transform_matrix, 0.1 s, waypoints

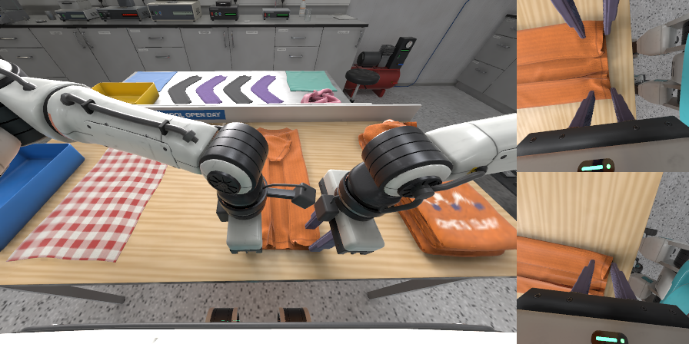R 297 -126 36, 6 12 -99, -100 -1 -6, 39. L 298 12 38, 6 -5 -100, -100 -2 -5, 39. Base. Head 0 49. Camera 148 0 428, 66 0 -75, 0 -100 0
right matrix: 0.017 -0.998 0.058 0.297 -0.993 -0.010 0.121 -0.126 -0.120 -0.059 -0.991 0.036; gripper: 0.039
left matrix: 0.014 -0.998 0.056 0.298 -0.999 -0.017 -0.047 0.012 0.048 -0.055 -0.997 0.038; gripper: 0.039
base: 0.000 0.000 0.000
head: -0.001 0.851

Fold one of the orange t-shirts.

right matrix: 0.012 -0.998 0.056 0.297 -0.992 -0.005 0.123 -0.124 -0.123 -0.057 -0.991 0.035
left matrix: 0.010 -0.998 0.055 0.297 -0.999 -0.013 -0.047 0.011 0.048 -0.055 -0.997 0.039
base: 0.001 0.000 0.001
head: 0.017 0.849
